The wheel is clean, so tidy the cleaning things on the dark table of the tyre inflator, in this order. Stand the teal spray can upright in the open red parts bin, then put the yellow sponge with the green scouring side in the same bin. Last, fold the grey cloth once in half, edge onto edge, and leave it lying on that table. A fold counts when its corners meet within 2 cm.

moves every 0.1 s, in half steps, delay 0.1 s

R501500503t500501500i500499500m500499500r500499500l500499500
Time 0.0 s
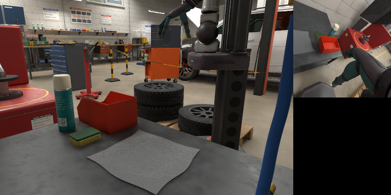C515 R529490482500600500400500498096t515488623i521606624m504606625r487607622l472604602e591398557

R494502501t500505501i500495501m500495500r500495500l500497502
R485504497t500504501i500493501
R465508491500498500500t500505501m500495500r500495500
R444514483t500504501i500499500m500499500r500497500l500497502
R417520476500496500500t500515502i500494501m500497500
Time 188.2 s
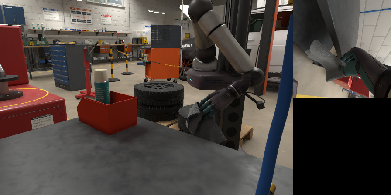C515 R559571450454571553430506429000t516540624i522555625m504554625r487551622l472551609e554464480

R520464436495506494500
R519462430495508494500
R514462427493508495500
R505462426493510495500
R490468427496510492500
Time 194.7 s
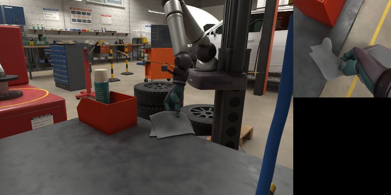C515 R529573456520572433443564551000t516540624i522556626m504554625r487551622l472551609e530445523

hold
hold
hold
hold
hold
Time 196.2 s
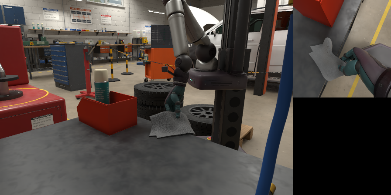C515 R529574456520571432443564551000t516540624i522556626m504554625r487551622l472551609e531445523

R509496501501494506500
R517494500500488510500
R523490499501480516500
R533488498502472521500
R538486497502466526500
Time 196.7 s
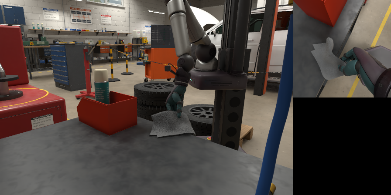C515 R532573456520573434436560547000t516540624i522556626m504554625r487551622l472551609e534443521

R542484495502464528500
R545482495501462530500
R547482496501460530500
R547482496503460531500
R545484495503460531500
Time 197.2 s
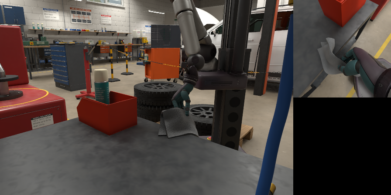C515 R540570455522578441415545528000t516540624i522556626m504554625r487551622l472551609e540441517

R546484493503460531500
R543486494501460530500
R540486491501460530500
R538490490500460529500
R536492486498460528500
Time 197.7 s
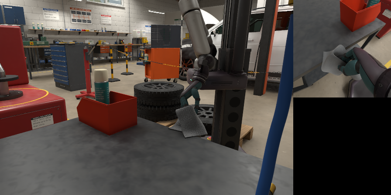C515 R549568454520583449403525503000t516540624i522556626m504554625r487551622l472551609e544440513

R535494485496458527500
R532494486495458525500
R530494484495458525500
R529496483495458525500
R530498482495458525500
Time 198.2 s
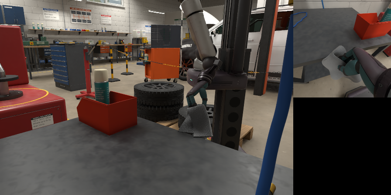C515 R555567450519586452403507475000t517540624i522556626m504554625r487551622l472551609e545442508

R527498482493456524500
R527498482492456526500
R527498482492456526500
R528498480493458524500
R525498481496460527500
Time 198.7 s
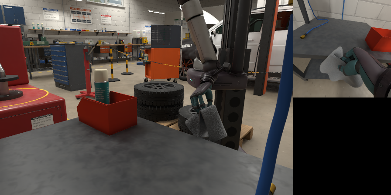C515 R560567447517587454416489447000t517540624i522556626m504554625r487551622l472551609e544446503

R522496482505470528500
R519494484516482530500
R517492485524494531500
R516490487531502533500
R516490487533506533500
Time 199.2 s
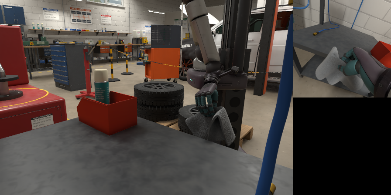C515 R564566443506593464429479433000t517540624i522556626m504554625r487551622l472551609e554443500

R516490487535508534500
R518492488535508534500m501494497
R518492488535508534500
R518492488535510534500
R518494488537510535500
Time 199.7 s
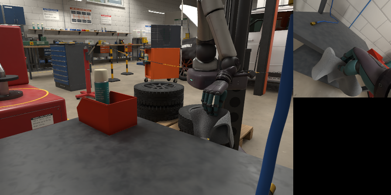C515 R565565441485598484430478432000t517540624i522556626m504554625r487551622l472551609e566441498

R517494490537510535500
R515496489537508535500
R514496490537508535500
R514496490535508534500
R513496492532508532500
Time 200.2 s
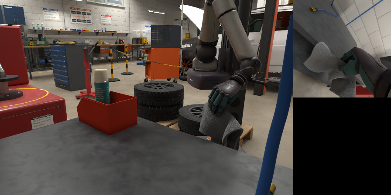C515 R568564439459591512431478431000t517540624i522556626m504554625r487551622l472551609e575447488

R510498492528506527500
R509498494520504521500
R505498496514504515500
hold
hold
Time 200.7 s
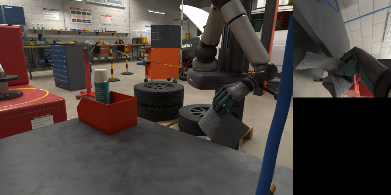C515 R569563438447580528432479430000t517540624i522556626m504554625r487550622l472551609e580453482

hold
hold
hold
hold
hold
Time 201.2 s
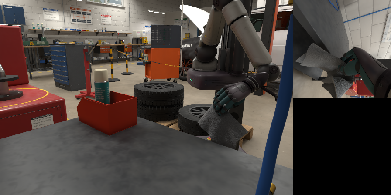C515 R569563438446579529432479430000t517540624i522556626m504554625r487550622l472551609e580453482

hold
hold
hold
hold
hold
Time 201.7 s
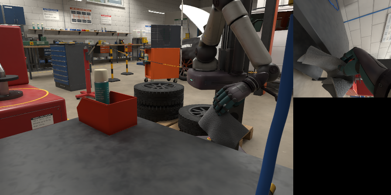C515 R569563438446579529432479430000t517540624i522556626m504554625r487550622l472551609e580453482

hold
hold
hold
hold
hold
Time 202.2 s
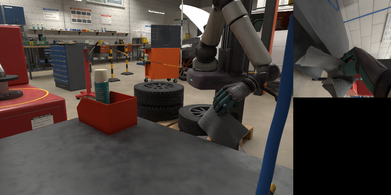C515 R569563438446579529432479430000t517540624i522556626m504554625r487550622l472551609e580453482

hold
hold
hold
hold
hold
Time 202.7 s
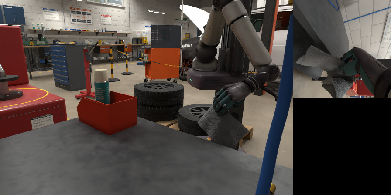C515 R569563438446579529432479430000t517540624i522556626m504554625r487550622l472551609e580453482

hold
hold
hold
hold
R499498502499498497500
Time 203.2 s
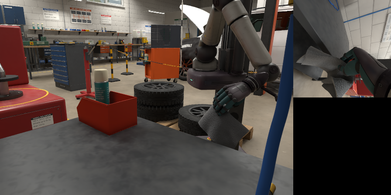C515 R569563438446579529432479430000t517540624i522556626m504554625r487550622l472551609e580453482

R499498502495498494500
R498498503492498487500
R495496507486498481500
R493496507482498473500
R492496509477498467500
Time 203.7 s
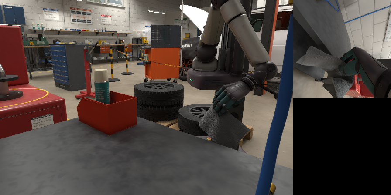C515 R569563439452584524431480430000t517540624i522556626m504554625r487550622l472551609e577450485

R489496509475496463500
R489496509472496459500
R490496510472496459500
R489496512472496459500
R489496512472496459500
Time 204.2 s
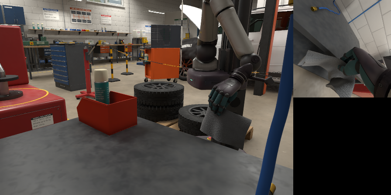C515 R568563439475597507429486431000t517540624i522556626m504554625r487550622l472551609e568441496

R489498512472496459500
R489498512474496460500
R489498512474496460500
R489498512474496460500
R489500512474496457500
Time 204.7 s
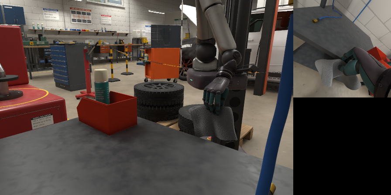C515 R567563440502599487428493431000t517540624i522556626m504554625r487550622l472551609e561437506

R489502512474496457500
R489502512474496457500
R492504512474496460500
R492502509474496460500
R494500508476496464500
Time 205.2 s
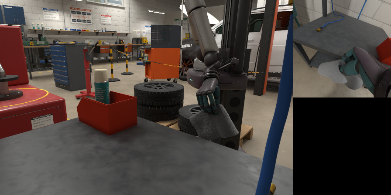C515 R565563441527592472428500430000t517540624i522556626m504554625r487550622l472551609e547439512

R493498507477496470500
R495498507482498478500
R497498505487498484500
hold
hold
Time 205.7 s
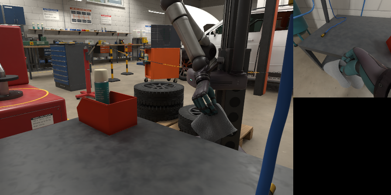C515 R565563442546580461430505428000t517540624i522556626m504554625r487550622l472551609e525450521

hold
R502498501498500499500
hold
hold
hold
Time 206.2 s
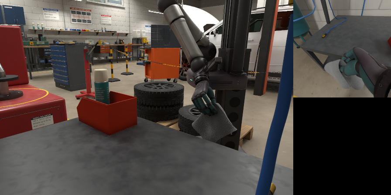C515 R565563442547578460431505428000t517540624i522556626m504554625r487550622l472551609e524451522

hold
hold
hold
hold
hold
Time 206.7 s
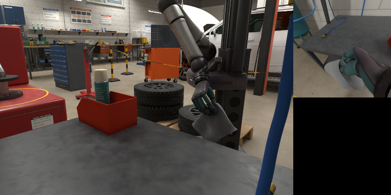C515 R565563442547578460431505428000t517540624i522556626m504554625r487550622l472551609e524451522

hold
hold
hold
hold
hold
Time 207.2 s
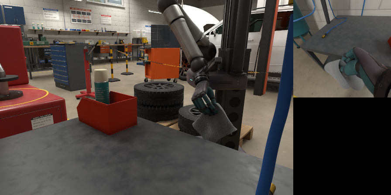C515 R565563442547578460431505428000t517540624i522556626m504554625r487550622l472551609e524451522

hold
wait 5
R490500500
R477500499503498499500
R453498497503494499500
R433498495504492498500
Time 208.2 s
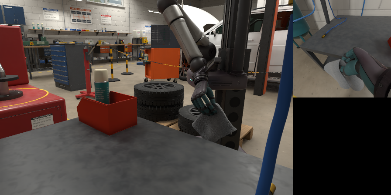C515 R563563442548579461431505428000t517540624i522556626m504554625r487550622l472551609e523451524

R419498490502490497500
R414498484504490498500
R416498471507488497500
R421498460509488497500
R429500448511486498500
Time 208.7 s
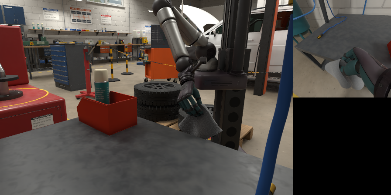C515 R549563439551579466436508424000t517540624i522556626m504554625r487550622l472551609e518454532

R436500441511486498500
R442500436513486499500
R445500433514486497500
R450500429514484497500
R454502427516484499500
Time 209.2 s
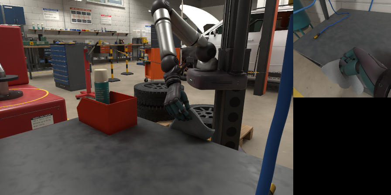C515 R535564427556580479445517418000t517540624i522556626m504554625r487550622l472551609e516459524

R464504429517480500500
R473504433522476500500
R484506435527470504500
R493506437528466505500
R500508437532464507500
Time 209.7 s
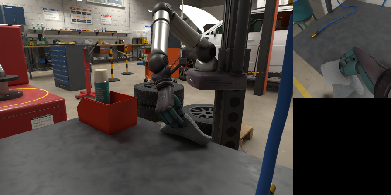C515 R528565413558581500459530414000t517540624i522556626m504554625r487550622l472551609e519466508

R505510440532464507500
R509510448530466506500
R511510456525470505500
R510506468519478504500
R509504480512484504500
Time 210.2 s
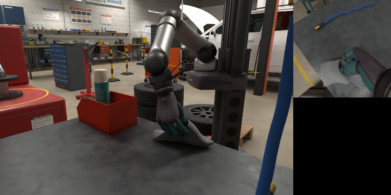C515 R529567403552580530478546414000t517540624i522556626m504554625r487550622l472551609e526478490

R505500489
hold
R501500498502498501500
hold
R502498501
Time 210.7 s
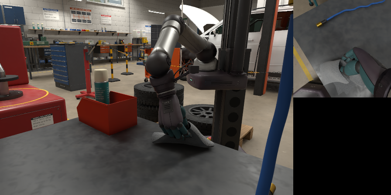C515 R529568401549579536482550415000t517540624i522556626m504554625r487550622l472551609e528481487

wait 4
R502496501
hold
hold
R505496503500498500500t502529486i498483493m500492496
R508496506501494503500t503533482i497480491m500491495
R513494509500486507500
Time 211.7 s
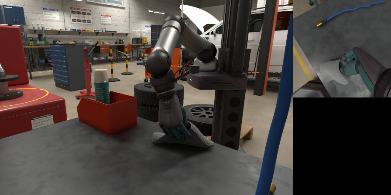C515 R529567401549579536482550415000t517540624i524556626m504554625r487551622l472551609e528480487

R517492514498478511500m501490495l500499500
R524492519497470515500t502533482
R529490525497462518500r500497499
R532488527498458520500m502490495
R536488529497458522500t501534482
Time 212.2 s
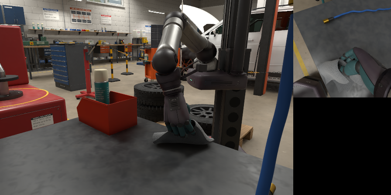C515 R533566405534584543494548412000t519541624i526555626m503554625r487551622l472550609e531475488

R536488529497456522500
R537490531497456522500
R539492532497456522500t501533482
R539492534496458524500
R539494534493460527500
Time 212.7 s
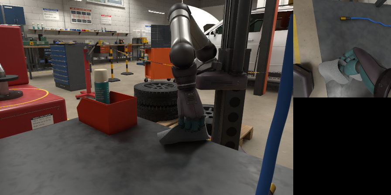C515 R538565410510587547511546412000t519541624i526556626m504554625r487550622l472550609e534468489

R538494533491462528500
R538496536488462528500e532448520
R537498535485464529500e536448522
R540498537484464530500
R540500537484464530500
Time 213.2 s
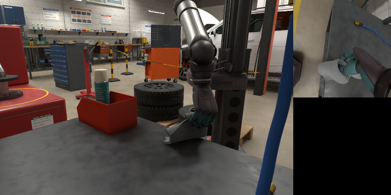C515 R545565417478590539527544414000t519541624i526555626m504554625r487550622l472550609e543455493

R540500540484464530500
R540502540484464530500
R538502541485464529500
R538504541487466530500
R535502537487468525500
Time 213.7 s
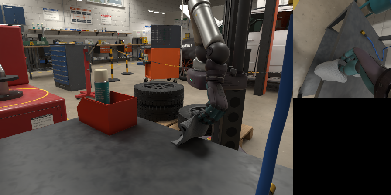C515 R551565424452585521539542418000t519541624i526555626m504554625r487550622l472550609e557445497

R532502532490472522500
R522500525491480516500
R515500517495486511500
R509500511495492507500
R505500506
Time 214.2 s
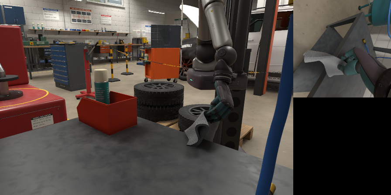C515 R556565428439579507546542422000t519541624i526556626m504554625r487550622l473550609e569440498

hold
hold
hold
hold
hold
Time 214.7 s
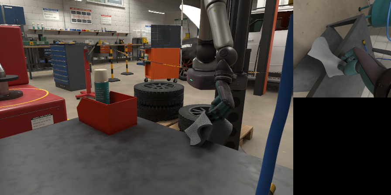C515 R556565428438579505547542422000t519541624i526556626m504554625r487550622l473550609e570440498

R499500502
hold
hold
R499500502
hold
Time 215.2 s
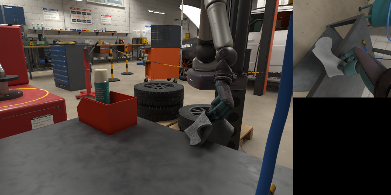C515 R556565428438579505547542422000t519541624i526556626m504554625r487550622l473550609e570440498

hold
hold
hold
hold
hold
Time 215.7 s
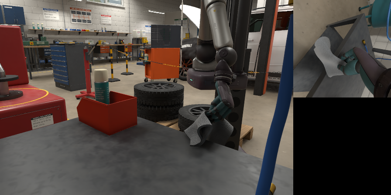C515 R556565429438579505547542422000t519541624i526556626m504554625r487550622l473550609e570440497

hold
hold
hold
hold
hold
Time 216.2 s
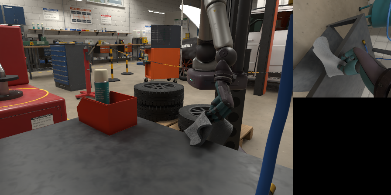C515 R556565429438579505547542422000t519541624i526556626m504554625r487550622l473550609e570440497

hold
hold
hold
hold
hold
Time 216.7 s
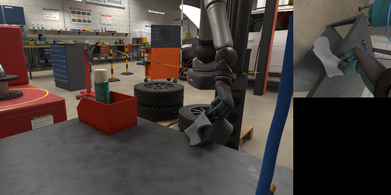C515 R556565429438579505547542422000t519541624i526556626m504554625r487550622l473550609e570440497

R503498502499504502500
R507496505497508501500t500530485i493482492m501490495
R512494508494514501500t500527487i493483493m501491496
R516492511492520502500t500525488i496483493m501492496
R522490518486528503500t501523490i501483494
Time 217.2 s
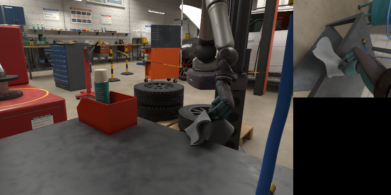C515 R557565429438578507543541419000t517542624i519557626m504554625r487548622l473550609e574439498

R528488519483536503500t501522490i500484494m500493497
R531486522482540505500t500521491i498485494
R531486522481542504500e559494509
R530484523481544504500e536494511
R530484523481544504500e519496508
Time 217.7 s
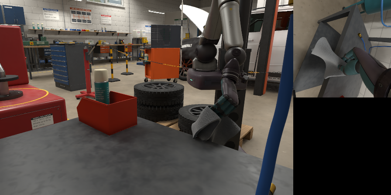C515 R563563433439578514520532407000t517541624i520556626m503553625r487548622l472550609e588438500

R528486519481544504500t500521491e508500503
R524490514482544505500t500520491e502504494
R519494508485546504500e497510483
R514496505488546506500i500486494m501494497e500516476
R511498502493548507500e508520471
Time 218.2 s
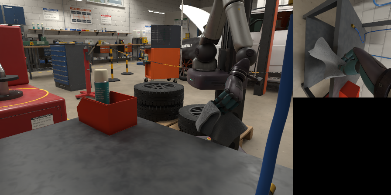C515 R568561436443579523490520403000t517541624i520556626m503553625r487548622l472550609e589438499

R507498500494546508500
R507498500494546508500
R507498500494546508500e508528467
R506498499494546508500e498530464
R504498498494548508500
